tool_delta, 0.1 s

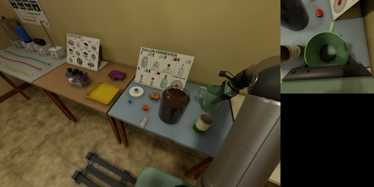R 456 496 452, -22 94 24, 50 -10 86, 90. Base. Camera 649, 0 72 69, 100 0 0

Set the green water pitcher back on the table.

R485498537511516503491 B500500500
